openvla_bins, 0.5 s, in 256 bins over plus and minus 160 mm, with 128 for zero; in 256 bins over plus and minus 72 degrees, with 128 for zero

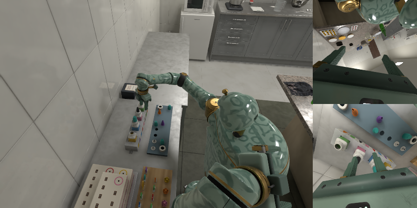R -83 12 1199, -1 72 70, 60 56 -57, 45. L 281 166 419, 81 11 58, -4 -97 24, 110. Base. Camera 1846, 0 -72 -69

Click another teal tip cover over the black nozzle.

179 187 166 128 114 115 104 128 128 128 128 128 128 255 128 128 128
